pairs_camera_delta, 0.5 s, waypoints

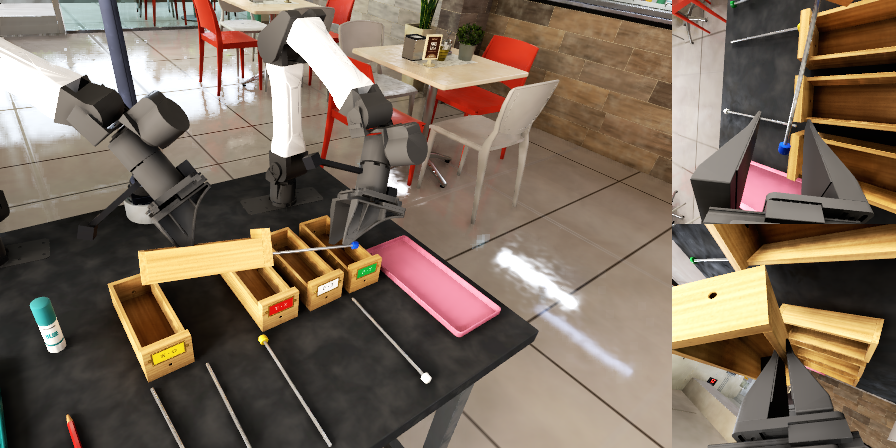R -239 44 704, 58 77 25, -42 2 91, 6. L 6 25 777, -18 98 -11, -45 2 89, 50. Camera 1402, 9 -82 -56

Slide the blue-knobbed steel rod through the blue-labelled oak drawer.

R: position x=+0 y=+0 z=+0 grip=-6 | L: position x=+45 y=-5 z=+16 rotation rx=-11.3 ry=-1.1 rz=+16.3
